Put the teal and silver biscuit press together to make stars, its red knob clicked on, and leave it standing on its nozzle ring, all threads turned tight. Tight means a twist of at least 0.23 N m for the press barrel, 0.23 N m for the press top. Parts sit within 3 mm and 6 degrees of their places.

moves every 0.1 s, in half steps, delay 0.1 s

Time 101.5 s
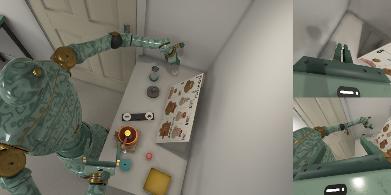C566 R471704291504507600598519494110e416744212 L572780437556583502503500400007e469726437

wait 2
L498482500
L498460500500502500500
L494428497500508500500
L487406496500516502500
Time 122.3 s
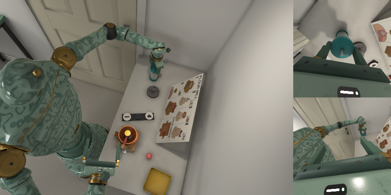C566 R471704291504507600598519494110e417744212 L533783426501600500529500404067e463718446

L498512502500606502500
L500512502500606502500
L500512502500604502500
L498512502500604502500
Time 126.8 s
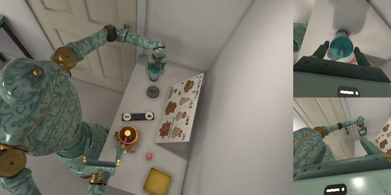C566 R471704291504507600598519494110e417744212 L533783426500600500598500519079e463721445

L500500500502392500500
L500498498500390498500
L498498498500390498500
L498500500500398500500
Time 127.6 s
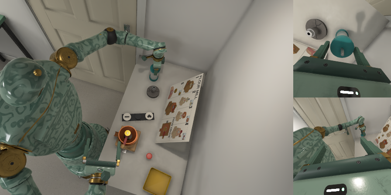C566 R471704291504507600598519494110e417744212 L533783426500600500502500600067e462726444

L500500500500496500490
L500500500500500500490
L500500500500500500490
hold
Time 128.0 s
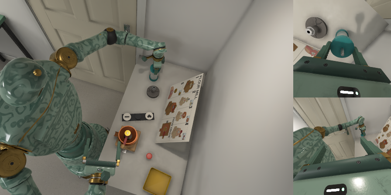C566 R471704291504507600598519494110e417744212 L533783426500600500498500600067e462726444

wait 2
L498502500500524500500
L498506500500566500500
L498508500500594500500
L500510500500604502500
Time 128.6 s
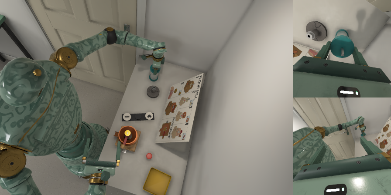C566 R471704291504507600598519494110e417744212 L533783426500600500520500598067e462725444

L500510502500606502500
L498512502500606502500
L498512502500606502500
L500512502500606502500
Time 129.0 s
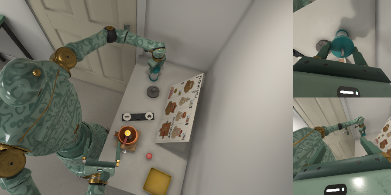C566 R471704291504507600598519494110e417744212 L533783426500600500583500556067e462723445

L501512504500606502500
L501514504500606502500
L501512504500606502500
L501512504502606500500
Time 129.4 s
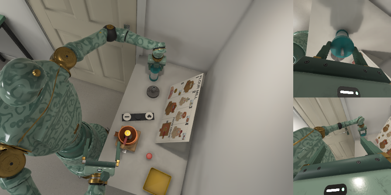C566 R471704291504507600598519494110e417744212 L533783426500600499598500482067e463721445

L500512502500606500500
L500512502500606502500
L500512500502606502500
L500512500502606502500
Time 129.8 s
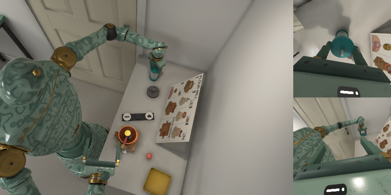C566 R471704291504507600598519494110e417744212 L533783426500600499557499418067e463719445

L500512502500606502500
L500512502500606500500
L498512500500606500500
L500512500502606502500
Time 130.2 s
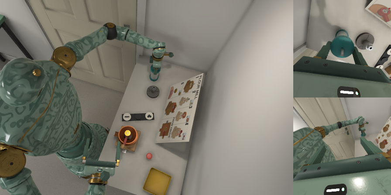C566 R471704291504507600598519494110e417744212 L533784426500600499484499401067e463717445

L500512500502606502500
L498512500500606500500
L498512500500606500500
L498510500500606502500
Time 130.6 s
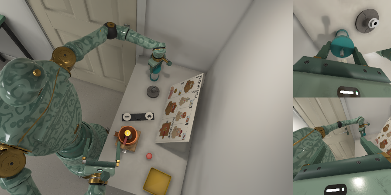C566 R471704291504507600598519494110e417744212 L533784426500600500419500441067e464716446

L498512500500606502500
L498512500500606502500
L496512501500606502500
L496512501500606502500
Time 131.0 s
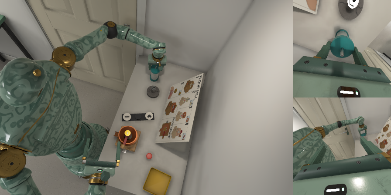C566 R471704291504507600598519494110e417744212 L533784426500600500401500515067e464715445

L496512503500606502500
L496512503500606502500
L496512503500584502500
L497512504502542500500
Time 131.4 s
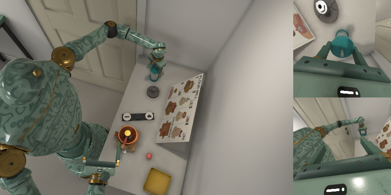C566 R471704291504507600598519494110e417744212 L533784425500600500440501580067e464714445

hold
hold
hold
R504504514496502499480 L497494504
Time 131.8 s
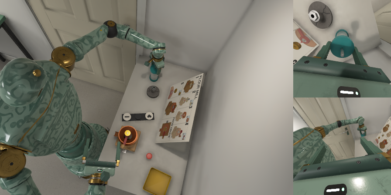C566 R471704291504507600598519494110e417744212 L533784425501600500456501590067e464714446

R508510527492504497500 L497474504500500502500
R513520549485508496500 L500436500
R516528562479514495500 L497408494498494500500
R520532572477516493500 L489404481496468501500
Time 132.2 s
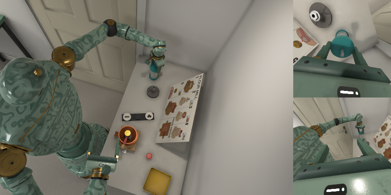C566 R473707297507513599598517490090e419743213 L533778426500600500456500590067e463711447

R522534578475516493500 L481414464492438503500
R525534579475518493500 L474432453491416507500
R524534577475520491500 L471444447489406510500
R522534576477520491500e552482540 L469450446489402511500
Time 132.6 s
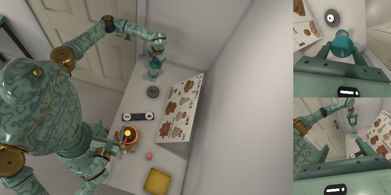C566 R478714313519529594597509477090e428739217 L529760420498600495425502566067e461707448

R522532576477520491500e555482549 L469452446490400513500
R524532577477520491500 L469454446490400515500
R524532575479518491500 L469452446490402517500
R523530568483514492500 L469452446490402519500
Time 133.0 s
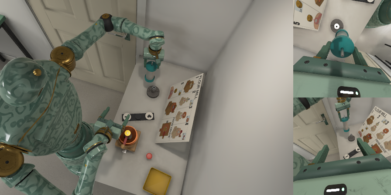C566 R483722330534543583593497463090e440735227 L523750408496599486400495498067e460706449

R521528556489512495500 L469450446493402523500
R517520538 L468452444493402525500
R511512521498502498500 L468452444493404527500
R505506509 L467452446494404531500
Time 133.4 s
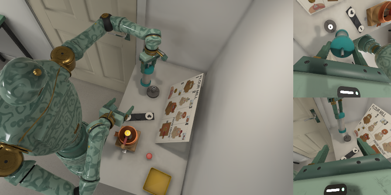C566 R488728342542549577590490457090e447733238 L516740397494597477429479433067e460705449

L469450446494404533500
L469452446495406535500
R498500500 L469452446497408537500
L469452446497408539500
